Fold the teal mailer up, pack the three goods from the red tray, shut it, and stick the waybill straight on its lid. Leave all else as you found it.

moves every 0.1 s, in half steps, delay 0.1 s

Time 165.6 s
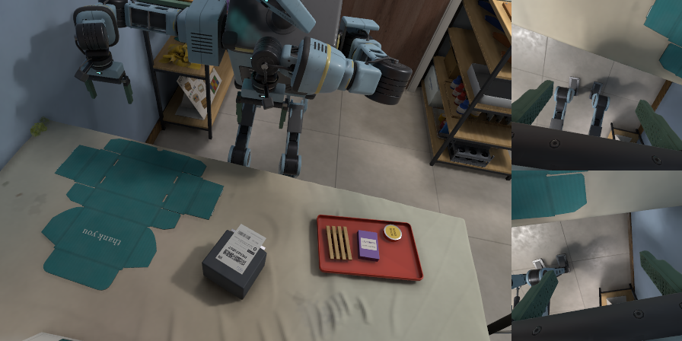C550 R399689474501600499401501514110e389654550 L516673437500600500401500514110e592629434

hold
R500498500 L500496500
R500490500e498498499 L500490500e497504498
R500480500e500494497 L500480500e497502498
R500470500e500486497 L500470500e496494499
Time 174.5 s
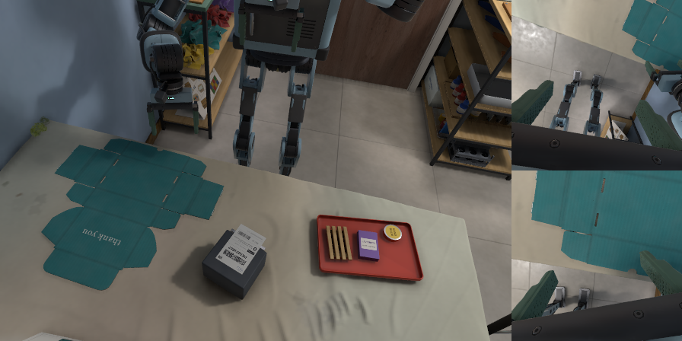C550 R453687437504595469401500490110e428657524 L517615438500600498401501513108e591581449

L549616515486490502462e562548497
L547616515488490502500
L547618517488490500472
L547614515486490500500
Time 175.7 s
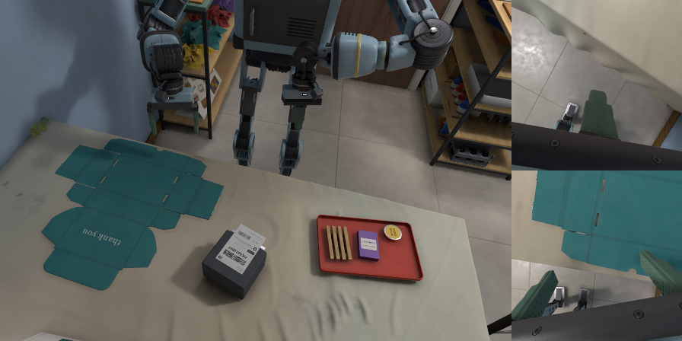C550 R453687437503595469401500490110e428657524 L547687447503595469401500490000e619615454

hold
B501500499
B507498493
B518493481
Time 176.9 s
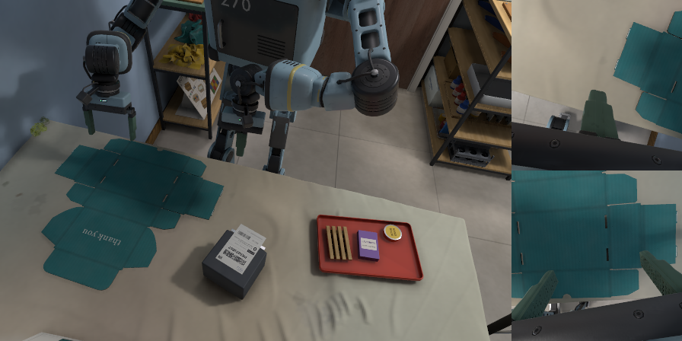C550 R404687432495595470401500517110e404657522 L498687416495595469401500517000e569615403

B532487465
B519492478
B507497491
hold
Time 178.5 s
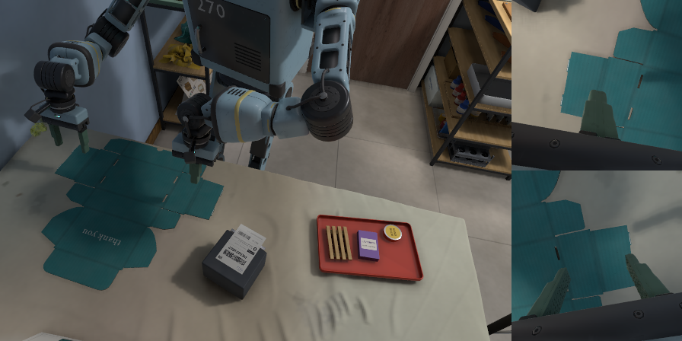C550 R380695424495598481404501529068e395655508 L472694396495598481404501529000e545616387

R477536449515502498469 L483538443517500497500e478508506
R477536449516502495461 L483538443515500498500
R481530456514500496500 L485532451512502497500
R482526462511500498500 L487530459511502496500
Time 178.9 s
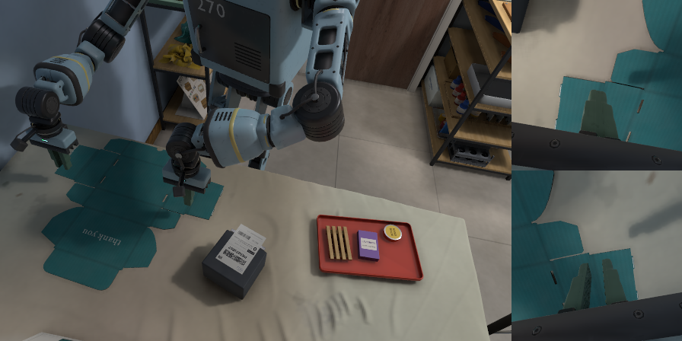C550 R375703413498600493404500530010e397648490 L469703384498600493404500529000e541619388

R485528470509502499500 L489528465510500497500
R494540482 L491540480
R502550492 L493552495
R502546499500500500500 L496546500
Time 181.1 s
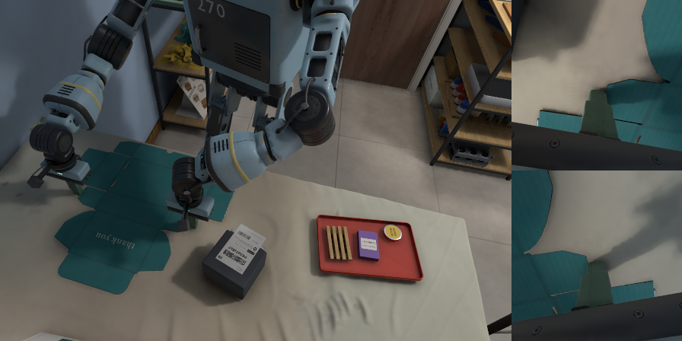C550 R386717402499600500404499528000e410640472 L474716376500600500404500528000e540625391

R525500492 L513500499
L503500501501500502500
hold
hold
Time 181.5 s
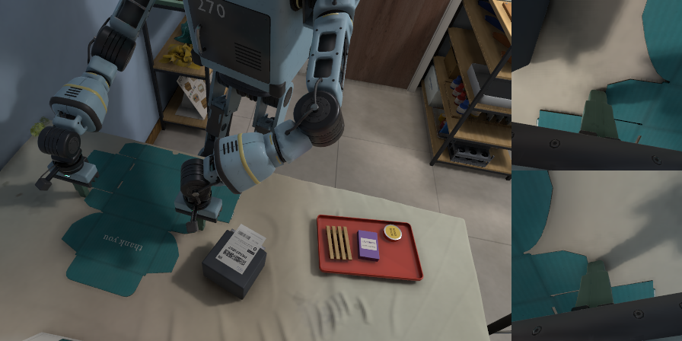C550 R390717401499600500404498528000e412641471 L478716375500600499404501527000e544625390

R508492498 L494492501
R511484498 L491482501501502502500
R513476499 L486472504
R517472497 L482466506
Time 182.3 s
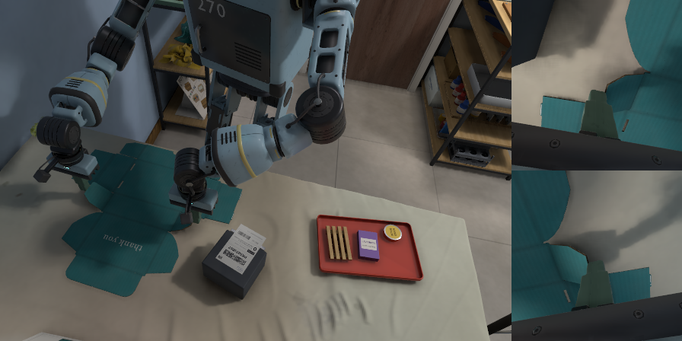C550 R393708400498600500404498528000e410643474 L475707375501600499404501528000e544621389

R478542506 L522544494e509514504
R495534499498500497500 L503536498499500503500
R516508495496500486500 L485508506504500514500
R526482494492500475500 L473480509508500525500
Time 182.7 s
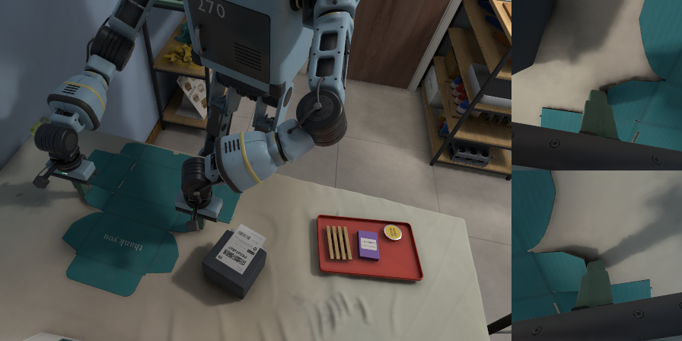C550 R391716401502600500404502528000e411642473 L478715375498600500404498528000e545623390

R542468489491500468500 L459464513509500532500
R558472485492500467500 L446466518509500532500
R571482482493498472500 L431476522508500530500
R574496480494498478500 L425490523507502524500
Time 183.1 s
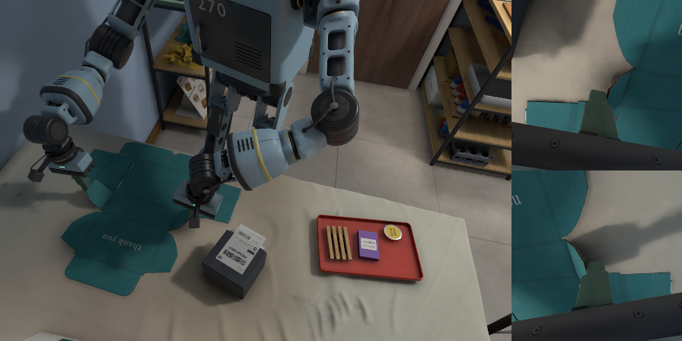C550 R396708399519598493406521528000e409642474 L473708376481598505406480527000e551623389

R559494482497500488500 L436494517
R555504484 L445504516
R547520489 L456520516e453510511
R536528490 L467528510
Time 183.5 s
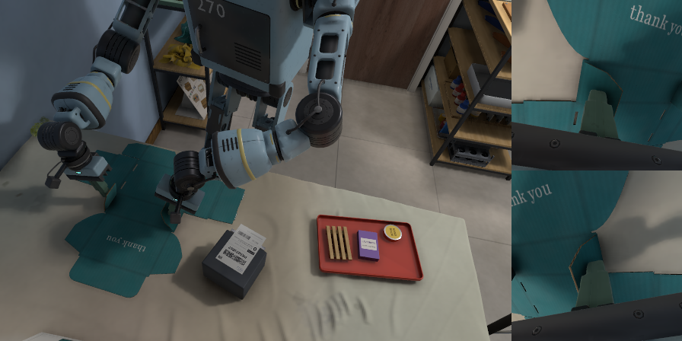C550 R411709395529595491409530527000e414644473 L457708381471595508409470527000e544626391

R530526492 L468524509
R528516493 L468516509
R519512493 L480512505
R508516498 L494514501
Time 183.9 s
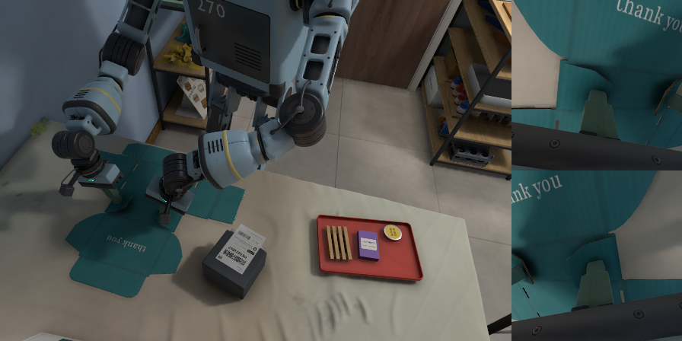C550 R417713393529595492409530527000e418644471 L451712383471595508409470527000e536629394

L500512500
hold
hold
R498484504 L530486492
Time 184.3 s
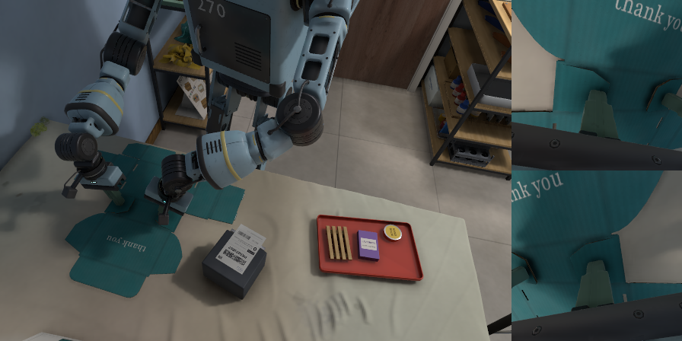C550 R418715393529595492409530527000e419644470 L450713383470595508409469527000e535630395

R493464504 L556466486
R476454507500500504500 L565454481500500496500
R461458516502500511500 L559458486498500489500e545462478
R444478540505500516500 L570476501496500481500e543466482
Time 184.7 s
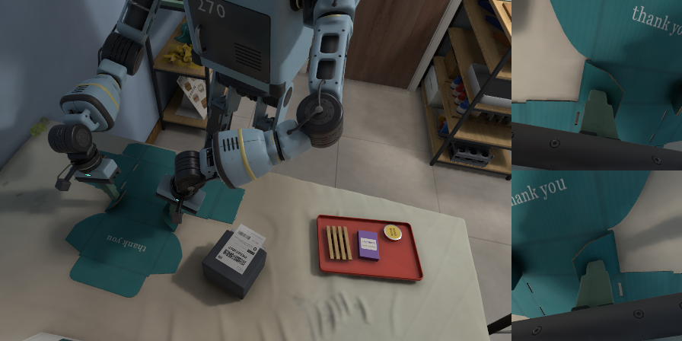C550 R415707394527596492408528527000e417645472 L461706380472596508408471527000e544626391

R441494562507500519500e459530556 L581492520495500480500e549474488
R462508582506500518500 L578506550494500482500e548488495
R486512594503500512500 L567512572496500486500e539496500
R499518600503500510500 L560518583497500488500e532504502
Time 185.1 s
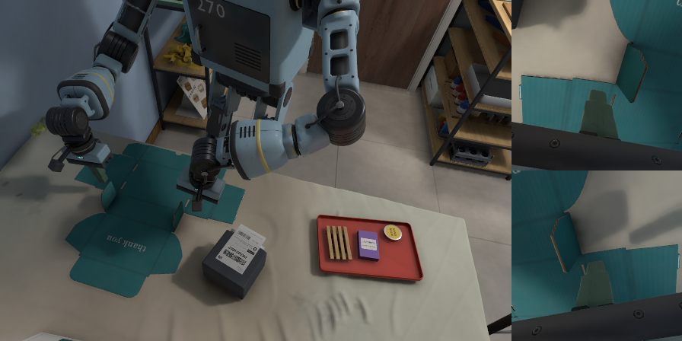C550 R405706408514599495405515528000e409652484 L476705387485599504405484528000e554621388

R498518603504500511500 L557518585497500488500
R497516599504500511500 L556514583497500488500
R499516600505500509500 L557514582497500488500
R497518601505502509500 L557516582497500488500e514516508
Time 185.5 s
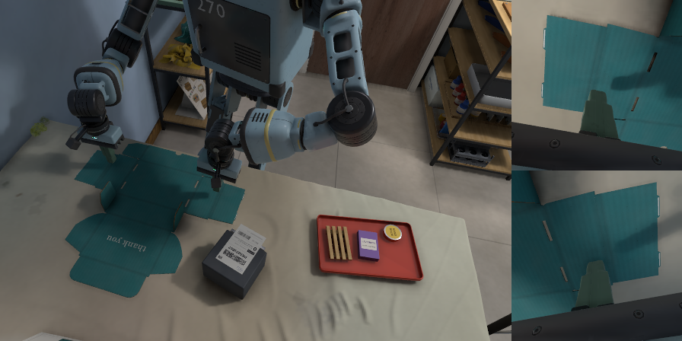C550 R404709430506600498404506528000e406661505 L489708405493600501404493528000e561622389

R497520594503500510500 L554518580498500489500e507518508
R502524563 L532522555499500494500
R507528531501500502500 L511528531
R509526507 L498526513
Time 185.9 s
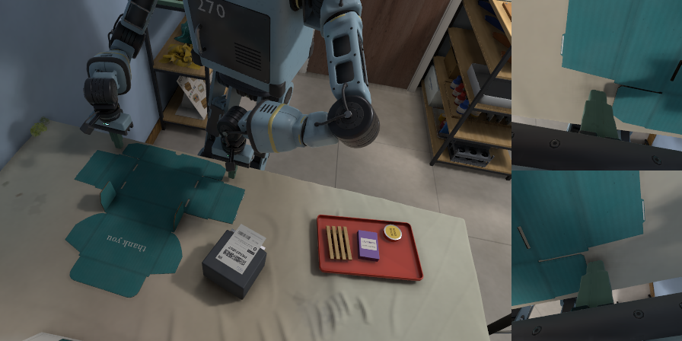C550 R404713446500600499404500528000e405665523 L497712418499600500404499528000e563626391

R513520499 L490520506
R518510494 L483510503
R522506494 L481504507
R520506495 L489500504
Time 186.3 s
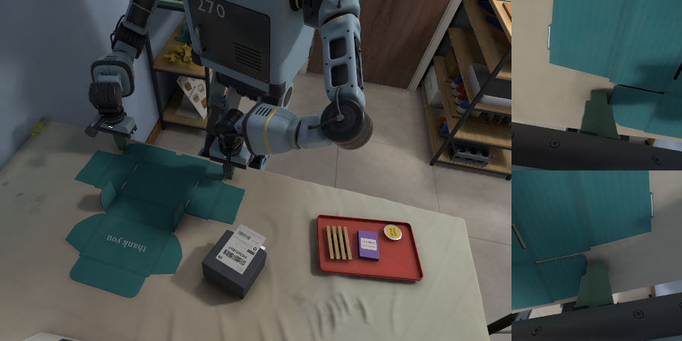C550 R406717447499600500404499528000e406665524 L495716420500600500404500528000e560630392

L496500500
hold
hold
R511494496 L493490500500502500500
R510484497501500497500 L489482497
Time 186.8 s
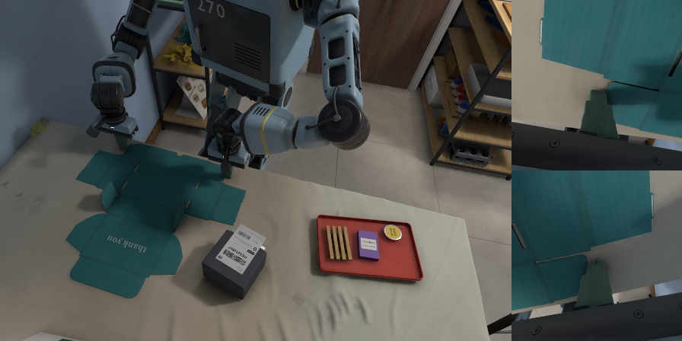C550 R407717447499600500404499529000e407666523 L494716421500600500404500528000e559630392

R511472496 L484472500
R516468495 L481466504
R522466494498500497500 L478462506
R524470493 L476468507
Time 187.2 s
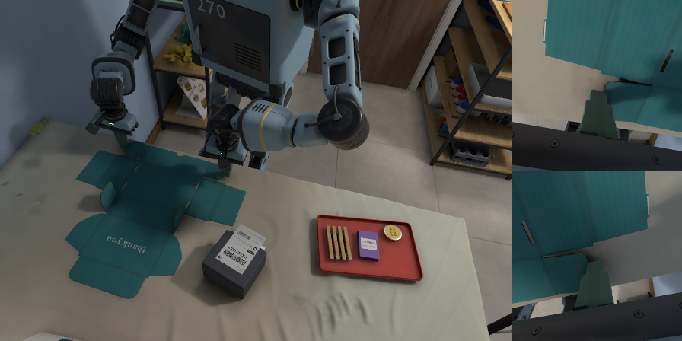C550 R408712447498600501404498529000e406665522 L493711420502600499404502528000e558628391

R502496499 L499494498e505490497
R478526506 L523524491
R478542506 L521540492
R497538502500500496500 L504538500502500503500
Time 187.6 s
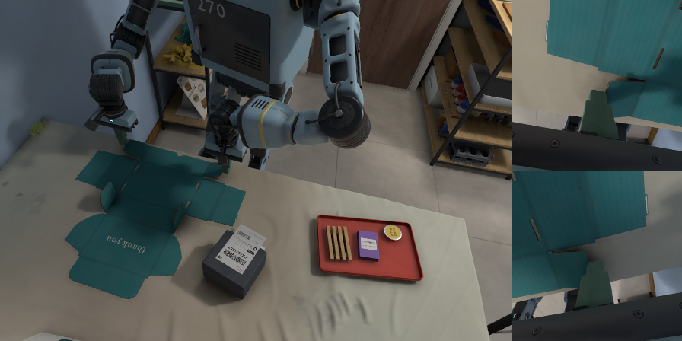C550 R408709446499600500404499529000e406665522 L493709420501600499404501529000e559627391

R516508495496500486500 L484510505504500514500
R527478491493500476500 L472478507508500525500
R541466487489498469500 L459464513509500532500
R556470486490498467500 L445466516510502533500
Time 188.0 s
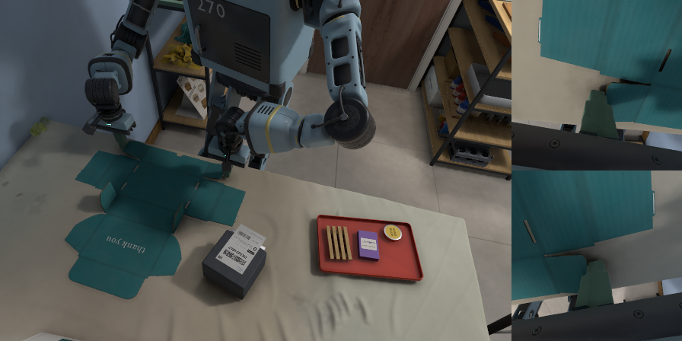C550 R408713446508600498405509529000e406665524 L493712420492600502404491528000e563628392

R571480482492498470500 L431474522508502530500e496504500
R571492479496498477500 L427488522507500524500e472512500
R557494478496500489500 L436494517
R554506482 L446506515
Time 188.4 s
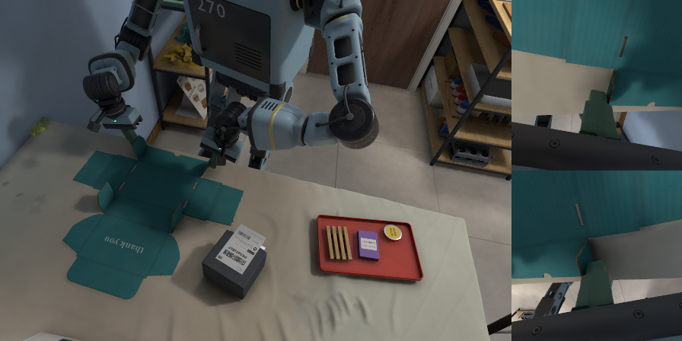C550 R421708443528596492408529528000e410667523 L481707424472596508408471528000e563629392

R546520487 L458520515
R536526490 L467528510
R530522492 L471524510
R530514492 L471516510
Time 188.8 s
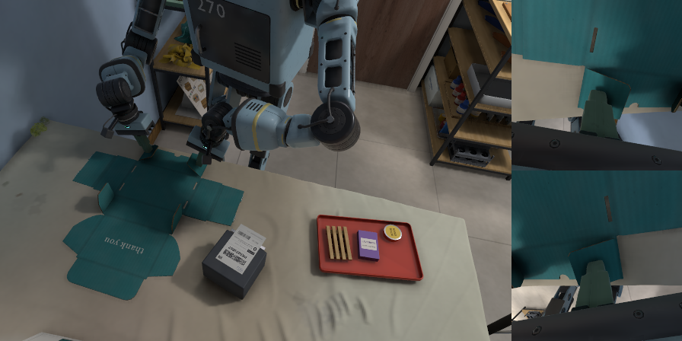C550 R430711440529595491409530528000e415669520 L471710427471595508409469527000e554633394

R520514495 L481512507
R508516498 L492514502
R500512500 L500512500
L502506499
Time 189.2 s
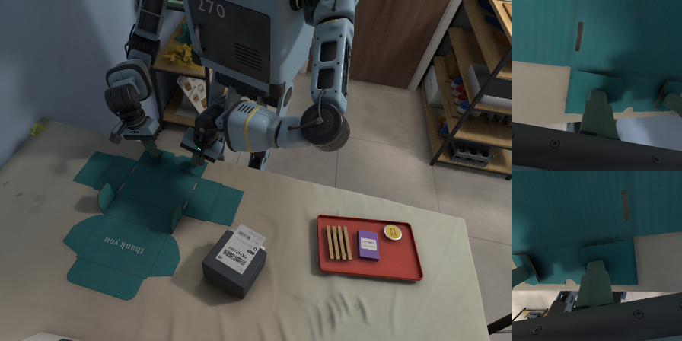C550 R434714439529595491409530528000e418670519 L467713428471595508409469527000e550636395

hold
hold
hold
R479484500 L508480490
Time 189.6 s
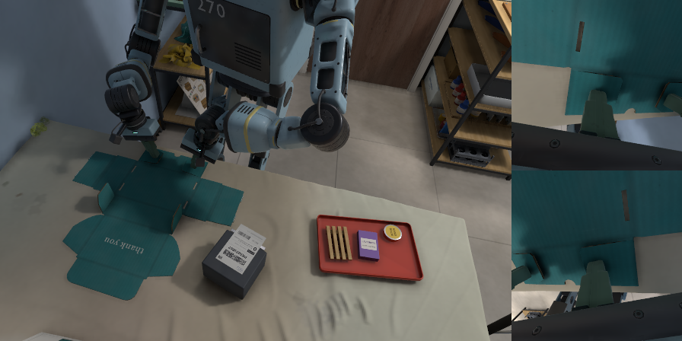C550 R435714439529595491409531528000e418670519 L467714428470595508409469527000e550636396

R457466502 L519462482e521470481
R445456505501500506500 L532454479500500496500
R446462506504500511500 L545462483496506489510
R440476489508500521500 L562474480488532488507
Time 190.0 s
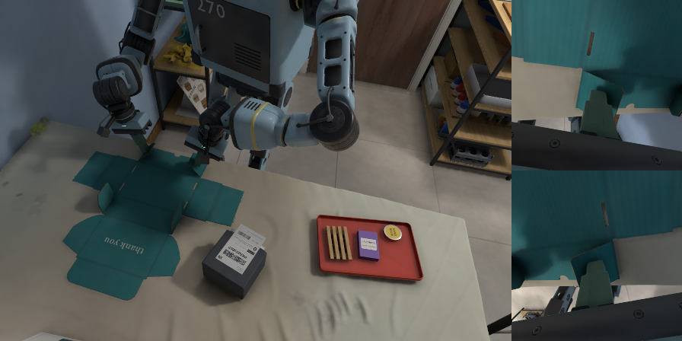C550 R426707439527596492408528528000e414669519 L472707425473596508408472528000e554631393

R435490464507500528510 L571490479482560490517
R453500439509500532500 L557500483482574490500e510456482
R479506429508500530528 L536506490485576490531e485462486
R509508432505500520500 L519508496487576489500e470468488
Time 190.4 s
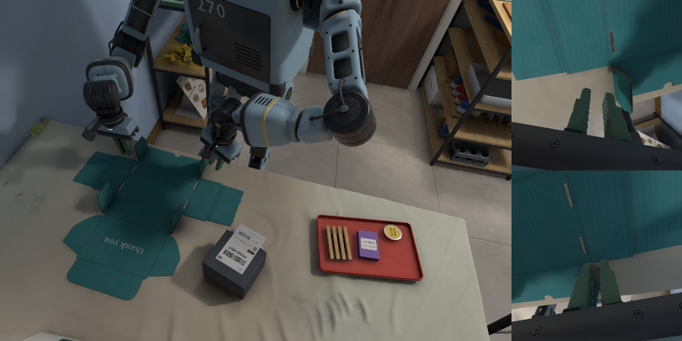C550 R415706430507600498405507529017e409664509 L485704421483598506428484567025e559622389

R531510442502500511525 L511508498487576489521e462476490
R544510449 L505508497488578491500e457478493
R548512456501500502528 L500510500488578491527e453480495
R549514465 L489512504490578492500e442482499
